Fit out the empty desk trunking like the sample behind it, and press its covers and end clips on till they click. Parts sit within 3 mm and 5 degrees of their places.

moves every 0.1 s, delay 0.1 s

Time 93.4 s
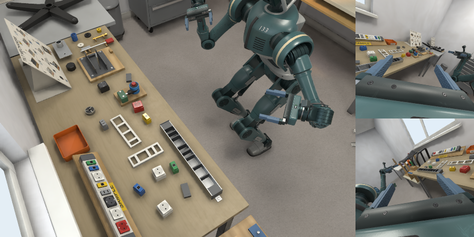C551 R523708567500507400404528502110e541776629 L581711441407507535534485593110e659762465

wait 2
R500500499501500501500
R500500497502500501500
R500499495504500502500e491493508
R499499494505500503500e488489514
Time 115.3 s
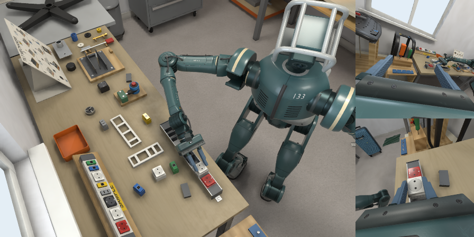C551 R523765399546555430416500445038e486719511 L658711342403507478477485596110e711762405

R499512500
R499509500
hold
R500503500501500500500
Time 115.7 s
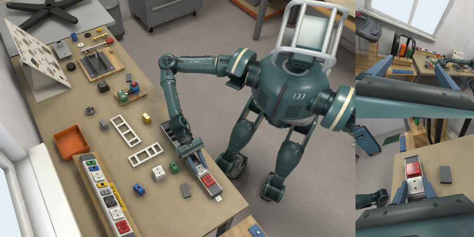C551 R523769399546555430416499445038e486720510 L658711342403507478477485596110e711762405

hold
hold
R500503500501500500511
hold
R500501499
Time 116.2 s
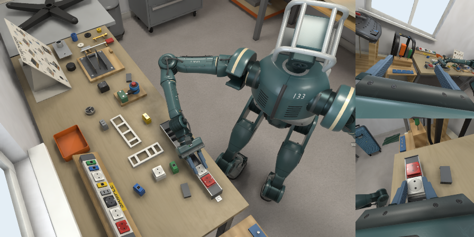C551 R523769399546555430416500445046e486720510 L658711342403507478477485596110e711762405

R501501500
hold
hold
R501500500
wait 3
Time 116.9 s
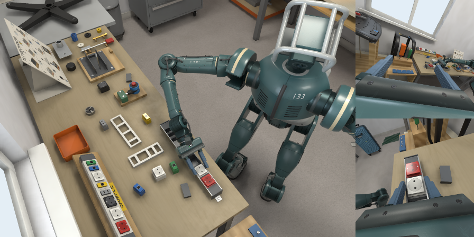C551 R523769399545555430416500445049e486720510 L658711342403507478477485596110e711762405

R500499500
hold
R500498500500500500504
R500495500
R500490500500500500507
R498485500500503500500
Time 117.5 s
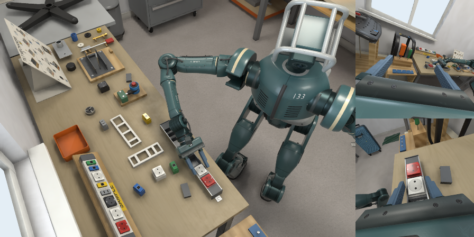C551 R523767399546556430416500445057e486720511 L658711342403507478477485596110e711762405

R496484500500506500500
R494487500501511500500
R491491500502515500500
R490494501502517501500
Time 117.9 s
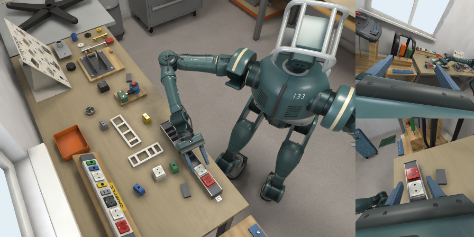C551 R521761399536557426410500456060e486716513 L658711342403507478477485596110e711762405

R490497501502518500500
R489498501502519500500
R488499502503519500500
R488499502503519500500
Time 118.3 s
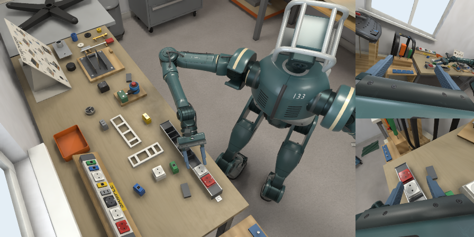C551 R516760399514559421402500482060e487715515 L658711342403507478477485596110e711762405

R488499502502519500500
R488499502502520500500
R488500502502520500500
R489501502502519499500e497500488
